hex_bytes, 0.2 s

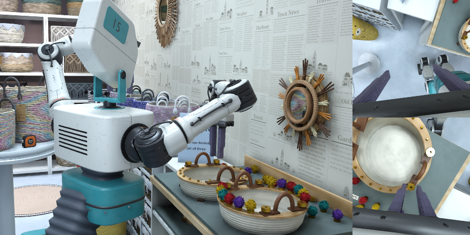R 165 351 1464, 0 100 0, -61 0 80, 30. L -238 118 1625, 0 100 0, 70 0 -71, 128. Base. Camera 1274, 0 14 99, 100 -2 0

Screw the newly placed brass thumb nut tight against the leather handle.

7FD80B7E37FF803275C31800800800800800800000800800800
